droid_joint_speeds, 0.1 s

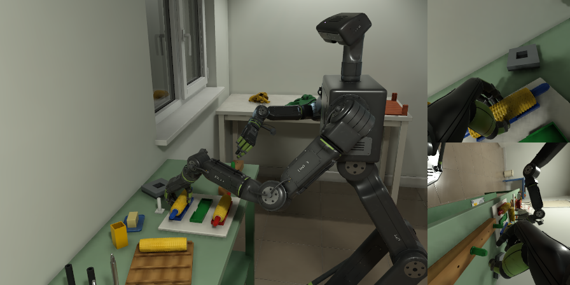R joints 3 60 -11 110 100 -55 -108, 437 -264 115, 65 18 -74, -25 97 1, 16, tips 15 25 125, 15 69 125, 6 43 74, -9 40 66, -21 39 60. L joints 40 12 -32 73 27 -65 25, 616 81 55, -4 -23 -97, -99 11 1, 38, tips 15 -18 125, 22 -70 125, 4 -70 125, -13 -70 122, -27 -68 109. Torso joints 463. Base. Camera 231 1324 743, 19 -92 -34, -98 -19 -3

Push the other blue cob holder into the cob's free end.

[0.00, 0.00, 0.00, 0.00, 0.00, 0.00, 0.00, 0.83, 0.000, 0.000, 0.000, 0.000, 0.000, 0.000, 0.000, 0.000, 0.000, 0.000, 0.000, 0.000, 0.000, 0.000, 0.000, -0.01, -0.02, -0.01, -0.09, -0.01, 0.08, -0.03, 0.76, 0.000, 0.000, 0.000, 0.000, 0.000, 0.000, 0.000, 0.000, 0.000, 0.000, 0.000, 0.000, 0.000, 0.000, 0.000, 0.000, 0.000, 0.000, 0.00]
